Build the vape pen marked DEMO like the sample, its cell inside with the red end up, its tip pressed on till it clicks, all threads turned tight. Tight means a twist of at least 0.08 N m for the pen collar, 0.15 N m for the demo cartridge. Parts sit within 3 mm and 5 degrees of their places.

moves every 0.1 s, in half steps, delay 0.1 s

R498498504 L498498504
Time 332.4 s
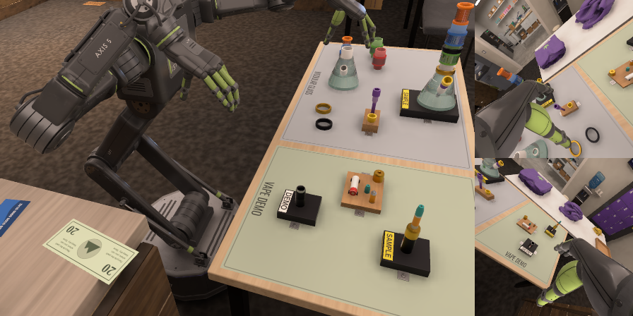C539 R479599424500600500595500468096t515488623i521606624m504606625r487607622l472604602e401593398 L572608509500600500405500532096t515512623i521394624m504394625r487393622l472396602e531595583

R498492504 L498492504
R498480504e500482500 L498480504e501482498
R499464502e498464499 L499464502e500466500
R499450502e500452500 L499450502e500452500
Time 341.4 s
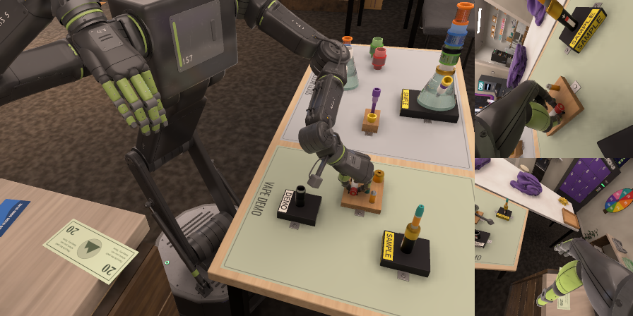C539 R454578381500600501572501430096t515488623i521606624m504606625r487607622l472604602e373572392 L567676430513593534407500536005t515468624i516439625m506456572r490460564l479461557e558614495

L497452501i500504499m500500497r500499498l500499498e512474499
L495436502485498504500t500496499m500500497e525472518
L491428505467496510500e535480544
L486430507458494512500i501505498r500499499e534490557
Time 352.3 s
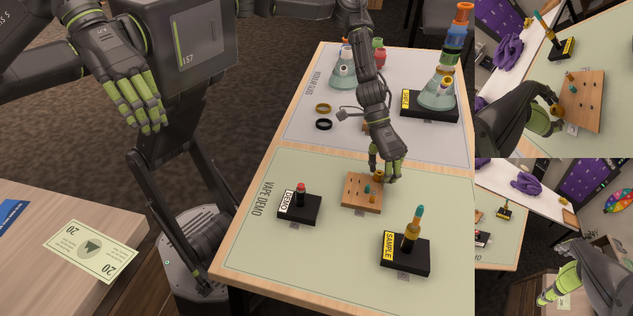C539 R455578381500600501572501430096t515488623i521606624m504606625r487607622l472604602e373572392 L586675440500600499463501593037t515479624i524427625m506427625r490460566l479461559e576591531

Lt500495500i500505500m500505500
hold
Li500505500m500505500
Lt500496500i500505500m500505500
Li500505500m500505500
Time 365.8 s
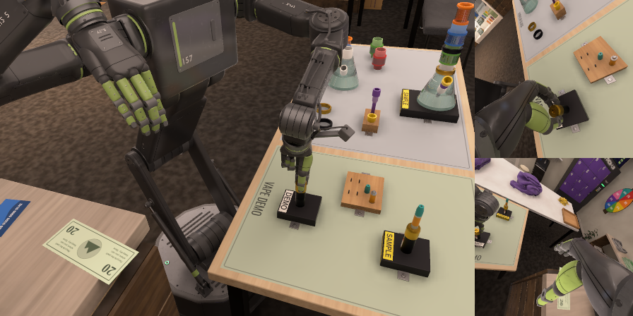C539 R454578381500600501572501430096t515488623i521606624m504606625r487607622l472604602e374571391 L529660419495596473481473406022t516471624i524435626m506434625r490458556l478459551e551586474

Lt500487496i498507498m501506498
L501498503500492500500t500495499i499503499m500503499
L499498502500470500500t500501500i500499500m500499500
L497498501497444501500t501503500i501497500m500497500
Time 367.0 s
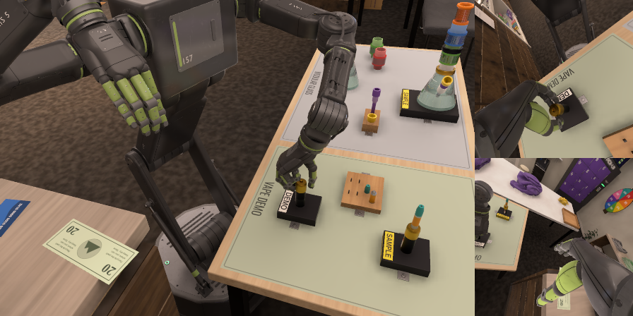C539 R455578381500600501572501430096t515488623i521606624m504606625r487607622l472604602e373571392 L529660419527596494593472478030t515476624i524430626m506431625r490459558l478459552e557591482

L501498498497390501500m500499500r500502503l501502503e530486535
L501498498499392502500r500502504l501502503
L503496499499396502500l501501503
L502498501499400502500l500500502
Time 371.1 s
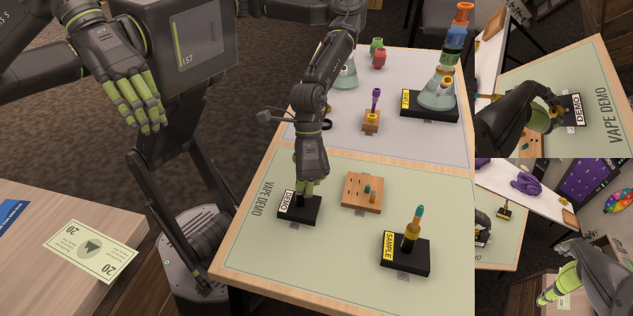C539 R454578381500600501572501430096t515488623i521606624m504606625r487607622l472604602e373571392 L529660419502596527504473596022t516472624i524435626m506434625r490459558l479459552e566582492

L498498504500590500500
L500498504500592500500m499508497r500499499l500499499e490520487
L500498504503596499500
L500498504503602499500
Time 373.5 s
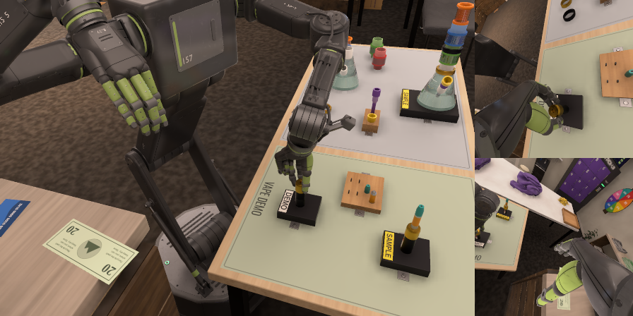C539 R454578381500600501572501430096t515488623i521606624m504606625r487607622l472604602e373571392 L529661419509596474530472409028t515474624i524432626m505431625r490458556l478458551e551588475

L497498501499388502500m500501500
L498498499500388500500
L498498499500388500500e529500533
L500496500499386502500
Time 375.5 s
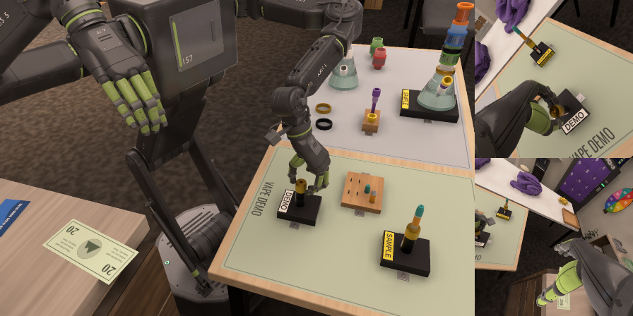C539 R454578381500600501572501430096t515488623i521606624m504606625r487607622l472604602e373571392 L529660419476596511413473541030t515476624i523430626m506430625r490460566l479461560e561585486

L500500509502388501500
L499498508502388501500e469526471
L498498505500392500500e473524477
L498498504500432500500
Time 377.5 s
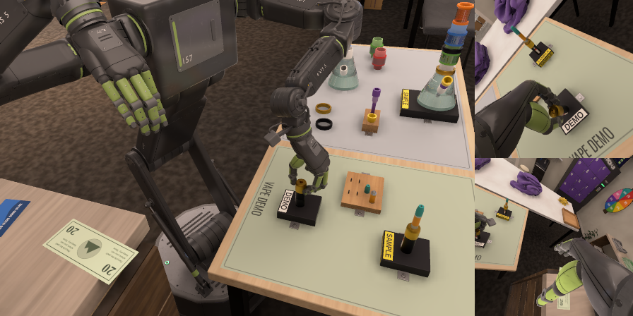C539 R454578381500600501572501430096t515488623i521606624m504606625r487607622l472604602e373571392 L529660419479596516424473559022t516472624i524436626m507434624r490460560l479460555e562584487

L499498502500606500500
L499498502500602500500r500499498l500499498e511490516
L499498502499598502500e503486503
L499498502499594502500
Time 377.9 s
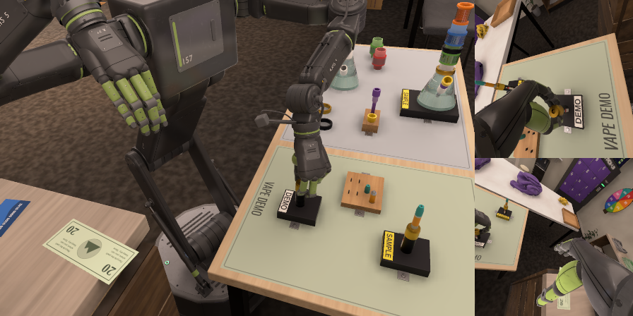C539 R454578381500600501572501430096t515488623i521606624m504606625r487607622l472604602e373571392 L529661419498596527489473596022t516472624i524436625m507434624r490459558l479460552e565582492

L499498502500592500500r499499499l500499499
L498498504500592500500
L498498504500592500500
L500498504500594500500r500498499
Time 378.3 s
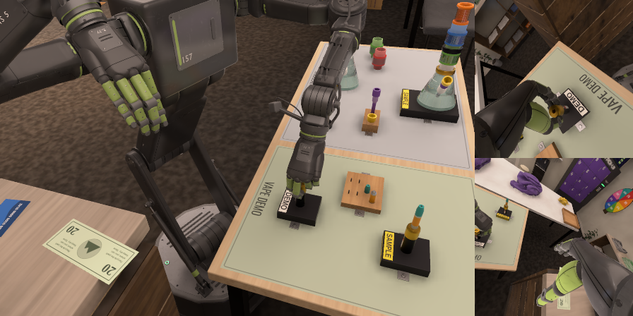C539 R454578381500600501572501430096t515488623i521606624m504606625r487607622l472604602e373571392 L529661419516596522554473580022t516472624i524435625m507434624r490458556l478458551e565583492

L500498504500600500500e480520471
L500498504501608498500
L501498507501610498500
L501498507503610499500e465510460
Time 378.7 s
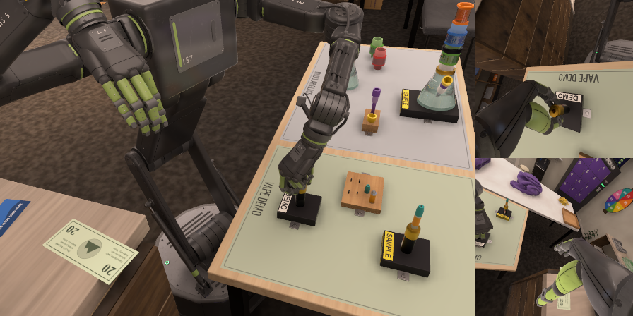C539 R454579381500600501572501430096t515488623i521606624m504606625r487607622l472604602e374572391 L529661419527596505594472522022t517472624i524435625m507434624r490457556l478458551e562588487

L501498507503610499500t497484495i498511497
L503498508503612499500
L505498509501610498500t495484495m500506498e469492466
L507498510502604496500e472486470
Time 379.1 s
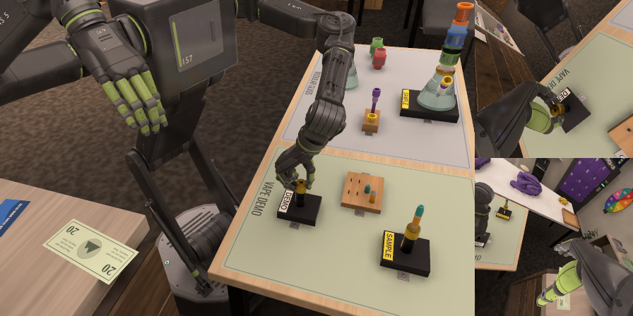C539 R454578381500600501572501430096t515488623i521606624m504606625r487607622l472604602e373571392 L528661418522596483580473446022t519471624i524433626m506435624r490457556l478458551e555590480

L509498509502564496500t496484495m500502499
L509498509501524498500
L508498506501504498500t501485496i499514497m501501500
L508498506
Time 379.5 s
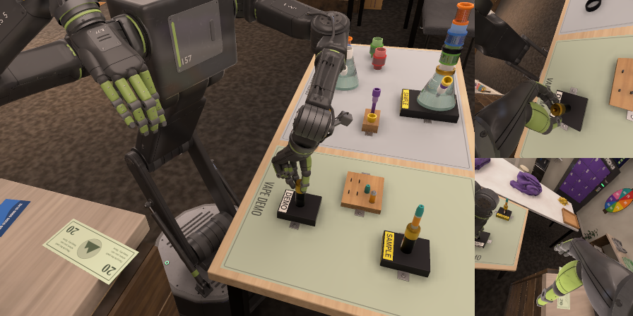C539 R454578381500600501572500430096t515488623i521606624m504606625r487607622l472604602e374571391 L528661419512596475544472415020t512470624i523432626m505438623r490457556l478458551e552589476

Lt502489497i499511497
Lt500496499i499504499m500501500
L510494507t499501500i500499500m499499500
L510472507501494498500t499503500i500497500m499496500
L515450506498486499500t500503500i500497500
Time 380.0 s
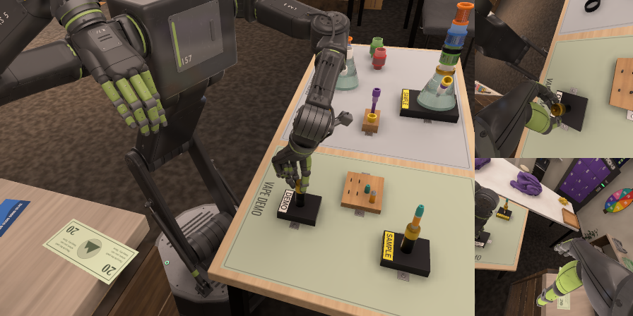C539 R454578381500600501572501430096t515488623i521606624m504606625r487607622l472604602e374571391 L528660419512596475544472415022t512471624i524431626m505437624r490457556l478458551e552588476

L531448503497462503500
L551462503496440505500i500499500m501502499e532484532
L560478503494428508500t501502500i500501500m501500500r500501502l500501501e537490540
L560490503494426508500t502502500i500501499m501498501r500502506l501502505
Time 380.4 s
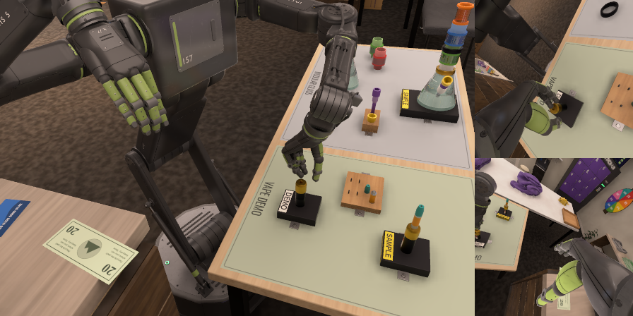C539 R455578381500600501572501430096t515488623i521606624m504606625r487607622l472604602e374571391 L535651419517596477565471430028t512474624i524429626m505433624r490457556l478458551e558584481

L558498502495426511500t503502500r500502504l500502504
L556502501494426513500m500498501r500503504l501502504
L554504502494426513500r500502504l501501504
L554506502496424514500e524510539
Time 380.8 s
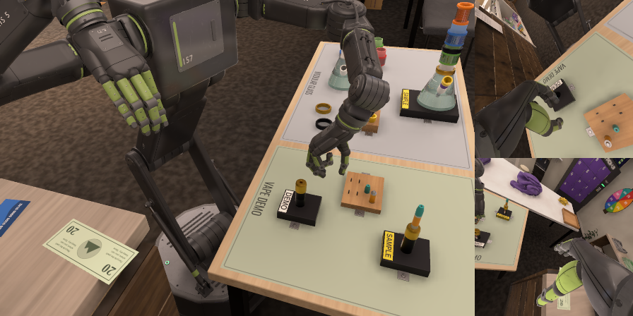C539 R455578381500600501572501430096t515488623i521606624m504606625r487607622l472604602e373572392 L548651419520597484594476477030t514476624i524430625m506431625r490459561l478461555e565586491

L556510501498426514500i500501500l500500503e520508539
L556512501497426516500r500500502e519512537
L557518504499426517500
L559520504501428518500r500499501
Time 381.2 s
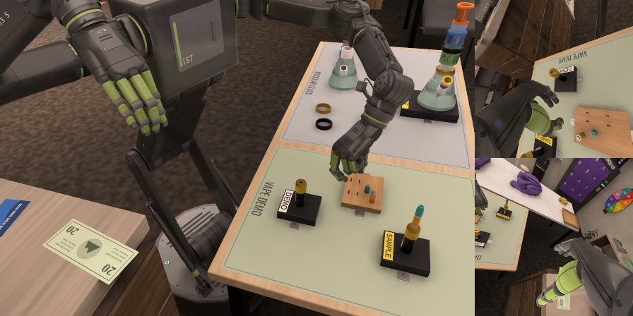C539 R454578381500600501572501430096t515488623i521606624m504606625r487607622l472604602e373572392 L560653419516598493594487533030t515476624i524430625m506431625r490461564l479461559e569588501

L558526502500430520500r500499501
L554534502499436517500
L545544502501452513500
L530544502500470509500m501499500
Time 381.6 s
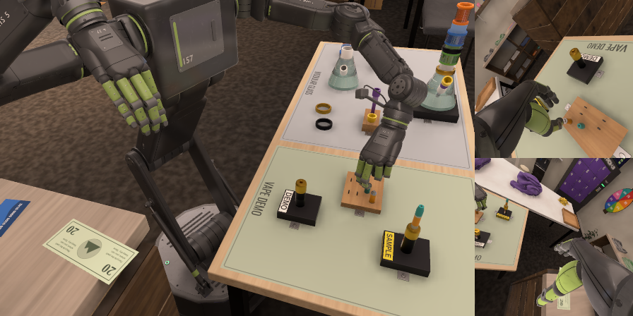C539 R455578381500600501572501430096t515488623i521606624m504606625r487607622l472604602e373572392 L572660420504600499565498576030t515476624i524431625m506431625r490460566l478461559e571594507

L512526503498486504500
L503508503
hold
hold
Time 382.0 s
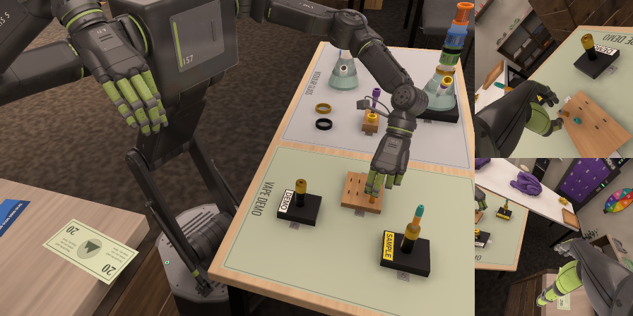C539 R455578381500600501572501430096t515488623i521606624m504606625r487607622l472604602e373572392 L576666420499600499554501584031t515476624i524431625m507430625r490460566l478461559e570598508

L499516502t500496500i500504500m500504500e495504491
L499534502t501496500i500501500m500502500e490514487
L499534502t500497500i500503500m500503500
L499524502t500496499m500502499r500500499
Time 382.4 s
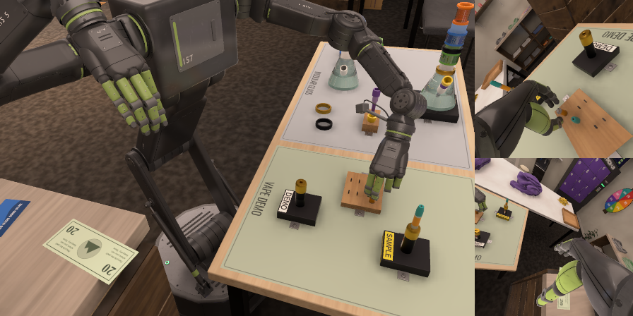C539 R454578381500600501572501430096t515488623i521606624m504606625r487607622l472604602e373572392 L576670420500600499554501584025t515473624i524433625m507432625r490460566l478461559e570599507

L501512503t500501500i500499500m499500500r499500500
Lt500495499i500502499m499503499r500500499l500500499
Lt500503501i500499500m500499501r500500501l501500500
Lt500496500i500503500m500502500r500500499l501500500
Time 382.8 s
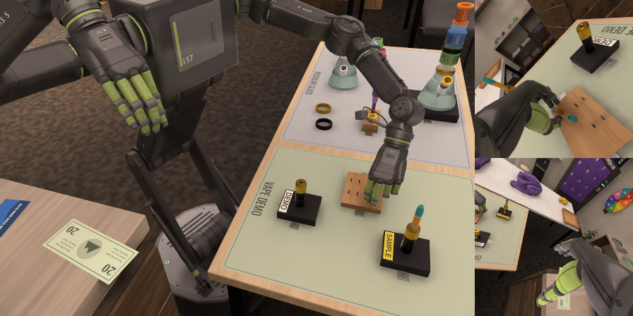C539 R454578381500600501572501430096t515488623i521606624m504606625r487607622l472604602e373572392 L576674420500600499554501584021t515470623i524434625m506435624r490460565l478461559e569602506

Lt501490497i499506499m500505498r500500497l501499498
Lt500501500i500500501m500500501r500500501l500500501
Lt500499501i500503501m500503501r500500501l500500501
Lt499502502r500500502
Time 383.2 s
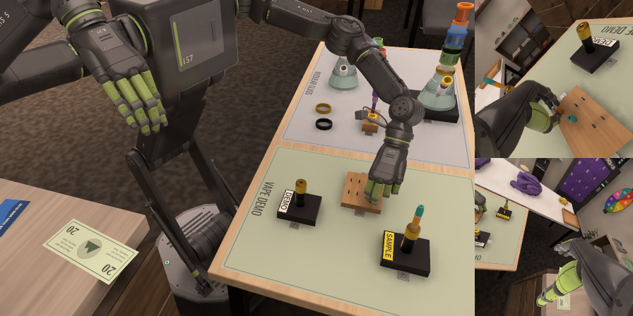C539 R454578381500600501572501430096t515488623i521606624m504606625r487607622l472604602e373572392 L576674420500600499554501584016t515467623i523436625m506436625r490460565l479461559e569602506

Lt500498501i500506500m500505500
L499498502500502500500t500496500i500506500m500505500
Lt500495500i500506500m500505500
L498498504500500500500t500500499i500501500m500505500
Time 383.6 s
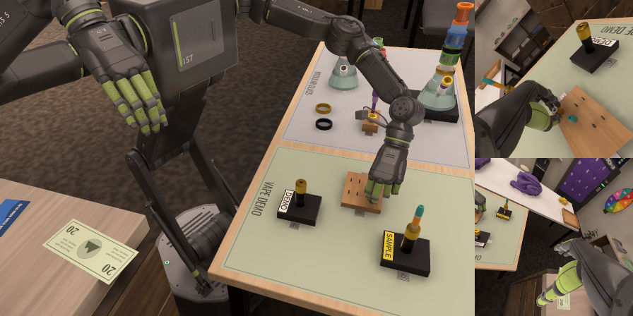C539 R454578381500600501572501430096t515488623i521606624m504606625r487607622l472604602e373572392 L576673419500600499555501584009t515466625i524441626m506442626r490460566l479461560e568602506

L498486504500498500500t500501500i500501499m500505500
L500464504m500505500
L495438502500488500500t501494499i500505499m500501499
L486420502500470500500t501488497i499508498m500503497r500500497l500500498e527438538
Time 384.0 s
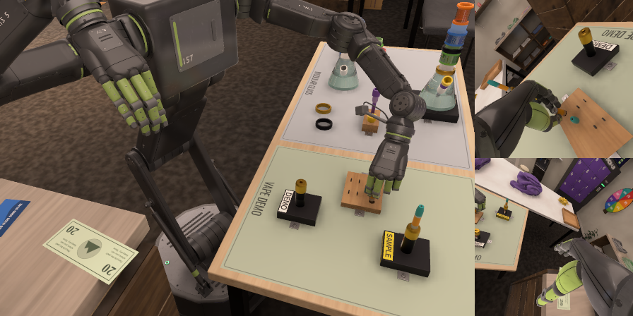C539 R455578381500600501572501430096t515488623i521606624m504606625r487607622l472604602e373572392 L576669420500600500553501585008t515468625i524442626m506447626r490460566l479461560e569600507

L475418502500456500500t501487496m500503497l501500497e527418538
L465434504500452500500i498508497m500504498r500500497e518412528
L459450504499452502500t502487496i498509497r500500497l501499497
L458456501499454502500t503486495i497510496m499505497r500500497
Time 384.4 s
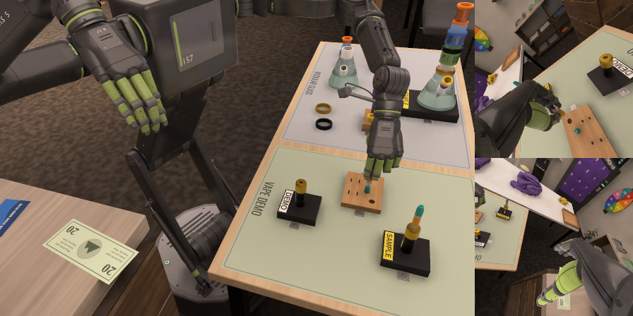C539 R454578382500600501572501430096t515488623i521606624m504606625r487607622l472604602e373572392 L570653420501600500524500597004t514464624i524443626m506447624r490460563l479461557e575584514

L458466501501456503500r500500497l500500498e496444494
L455472502501456503500t503485495i497511496m500505498r500500497l500500498e497474497
L455476504501456503500i498512496l500500498e500504500
L446476502500446500500e500530491
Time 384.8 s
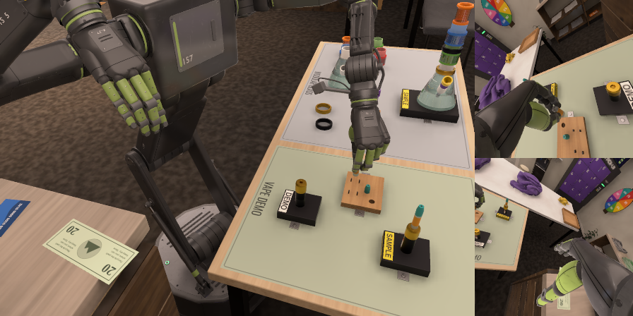C539 R454578381500600501572501430096t515488623i521606624m504606625r487607622l472604602e373572392 L561647420500600500491500600003t514464624i524443626m506449624r490460559l479460554e574572514

L431476502500432500500i497513495r500499498l500499498e494542469
L421480500500428500500e479526434
L415488499500426500500e467512411
L412502500500432500500t504485495m499503499r499499499l500499499e454516401
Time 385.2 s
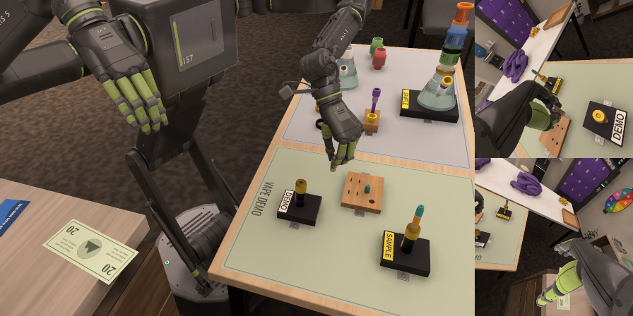C539 R455578382500600501572501430096t515488623i521606624m504606625r487607622l472604602e373572392 L546642420500600500445500584002t514464624i525444626m506449624r490459557l478459552e573577508

L419510501500442500500e449522407
L437522503500458500500e456522428
L460526502500474500500m500502499r500498499e466524452
L481522504502486501500t504486495m500501499
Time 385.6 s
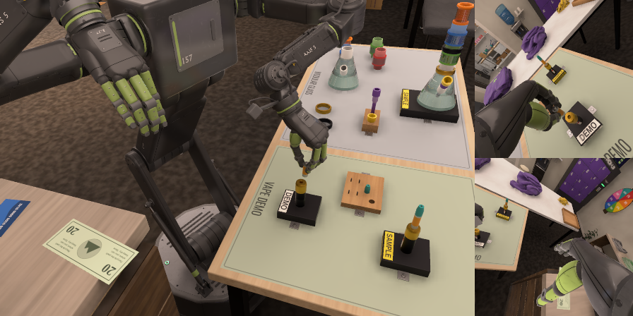C539 R454579381500600501572501430096t515488623i521606624m504606625r487607622l472604602e373571392 L530646419501600499418501557002t514464624i525444626m505449624r490459556l478458551e564581489

L494506504500496500500t504490497i497511496m501499500
hold
hold
L502502505488500497500
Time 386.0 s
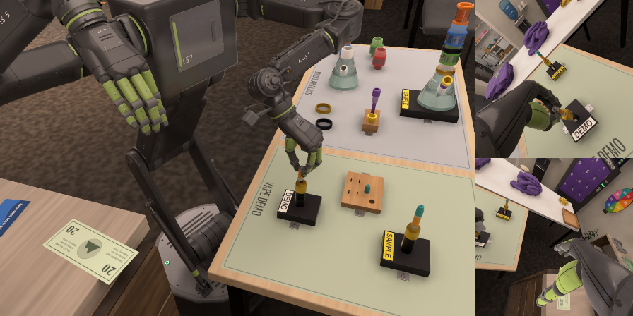C539 R455578381500600501572501430096t515488623i521606624m504606625r487607622l472604602e373571391 L529648419501600499416501554003t514464624i524443626m506448624r490457556l478458551e562584486

L502506510477500497500
L502508510483500499500
L500506504
L499506502
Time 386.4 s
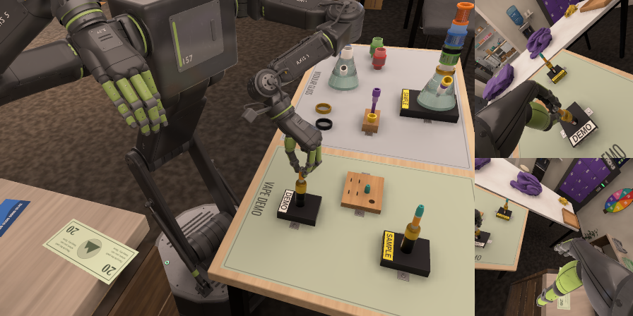C539 R454578381500600501572501430096t515488623i521606624m504606625r487607622l472604602e373572392 L529649420502599489416508554003t515464624i524443626m506448624r490457556l478458551e563586489

L499504502500504500500
L501504503500526500500t504488497i497512495
L502504501502554501500t504486496i497513495e528480541
L503504499509580504500t504485495i497514494m500501500
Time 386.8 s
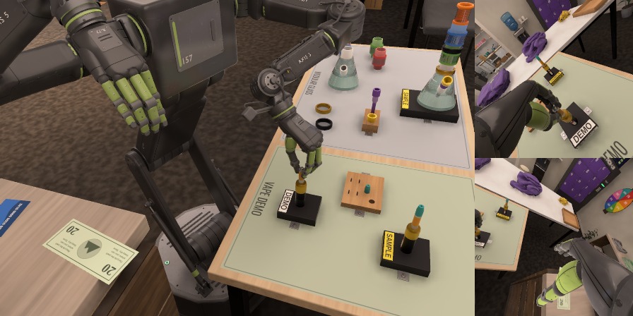C539 R454578381500600501572501430096t515488623i521606624m504606625r487607622l472604602e373572392 L529649420501599488424508564003t515464624i524444626m506449624r490457556l478458551e565586491

L503504497517596505500e531454553
L503504499520592504500e515442531
L501504498517580501500m500500501
L498502499515572500500
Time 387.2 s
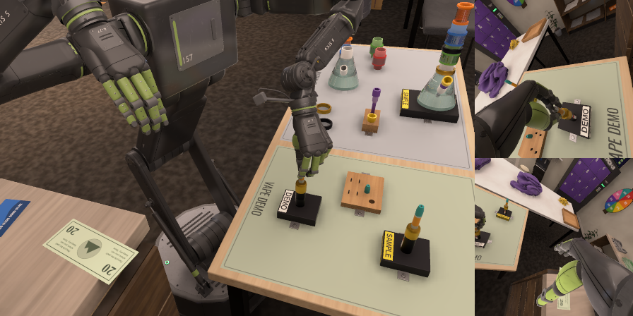C539 R455578381500600501572501430096t515488623i521606624m504606625r487607622l472604602e373571392 L530650419495600503478496598002t514464624i526444626m506449624r490457556l478458551e570576501

L498502499514568498500
L498502499513568495500
L497500501511568494500
L497502501513574490500t506484495e492536479
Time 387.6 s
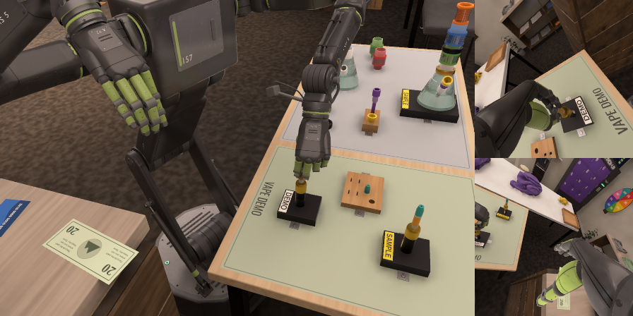C539 R454578381500600501572501430096t515488623i521606624m504606625r487607622l472604602e373571392 L529650419502599515528485595003t514465624i525445625m506449625r490457556l478458551e568570498

L497502501515588487500e487558470
L497500503513600486500
L496500505507606490500
L497500507502608495500
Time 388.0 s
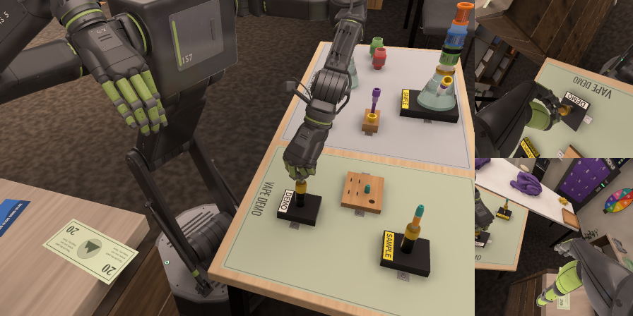C539 R454578381500600501572501430096t515488623i521606624m504606625r487607622l472604602e373571392 L529650418521596515579474555003t515465625i526445625m506449625r490457556l478458551e566579492

L500500509501610498500e471518461
Re501502498 L501500507501610498500e470508460
L503500508499612497500
L504500506498610499500m500499500e468502464
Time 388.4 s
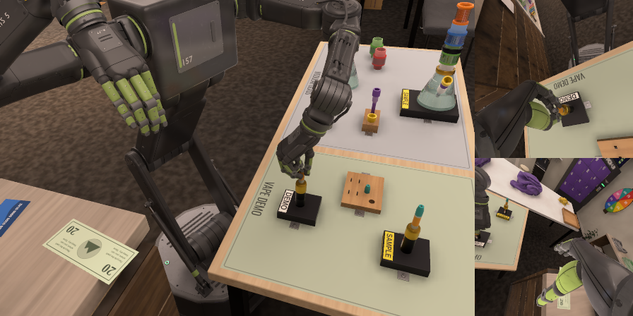C539 R454578381500600501572500430096t515488623i521606624m504606625r487607622l472604602e374572391 L528650419527596494594473480003t515465625i526444625m506448625r490457556l478458551e560583484

L504500506501608498500
L506500507501610498500m500501500e471494472
L506500505499612497500t506483494e476490476
L506500505498608499500i495513495e483486484
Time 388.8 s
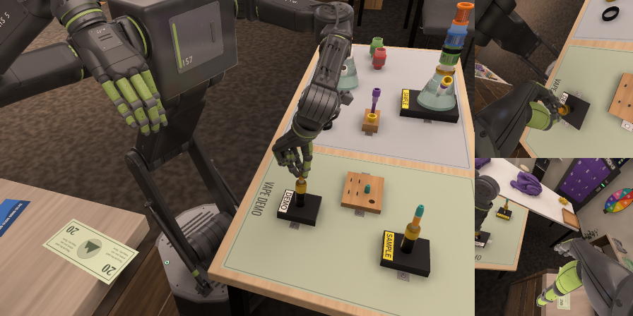C539 R454578381500600501572501430096t515488623i521606624m504606625r487607622l472604602e374572391 L528650419514596477549473417003t514465625i526444625m506448625r490457556l478458551e554583477

L507500503498610499500e486482487
L506500501499596497500
L504500502499556497500t506483494m500499500
L502500501
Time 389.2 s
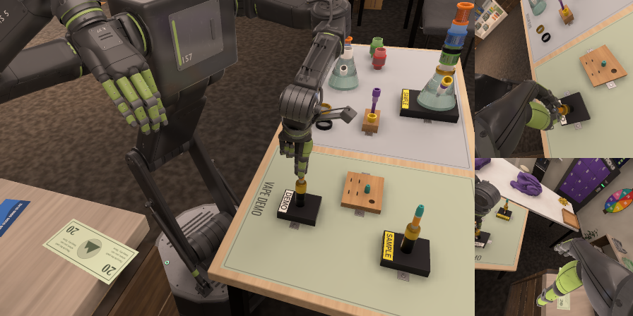C539 R454578381500600501572501430096t515488623i521606624m504606625r487607622l472604602e373571392 L528650420495596474482473405003t515465625i523443626m506449625r490457556l478458551e552580475

L500500500499502502500
hold
hold
L500500500498498499500t503489497i498509497
L500500500498492499500t501497499i500502499m500499500
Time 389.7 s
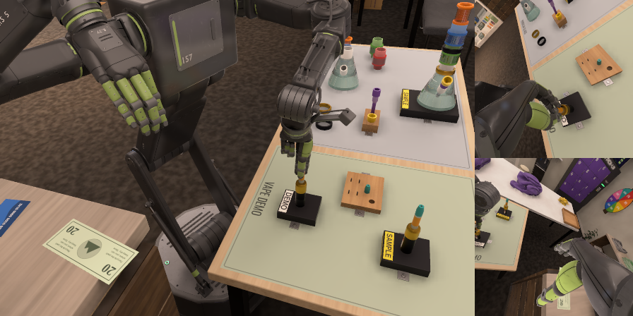C539 R454578381500600501572501430096t515488623i521606624m504606625r487607622l472604602e373571392 L528650420494596474479474406004t515465625i523443626m506449625r490457556l478458551e552580475

L500500500497470501500t500501500i500498500m500498500
L498500499497444501500t500503500i500496500m500496500
L498498499497416501500t501506500i500494500m500490500r500501501l500500501e505510504
L498498499498396499500t501506499i499495499m500488500r500502504l500501504
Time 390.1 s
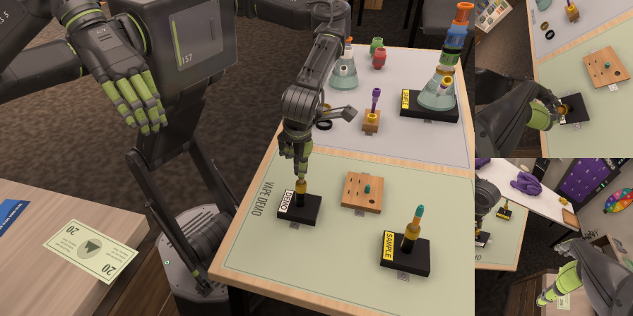C539 R454578381500600501572501430096t515488623i521606624m504606625r487607622l472604602e373571392 L528650419500596473499473404008t515467625i524440626m506447624r490457556l478458551e552581475

L500496500500390500500t500502500m500489501l500501503
L499496502499388502500i500499500m501495501r500501506l501502505e521506518
L497496501497390501500i501501500m501500500r500501505l500500503
L497496501498390499500t500499500m500502500r500501504l500500503
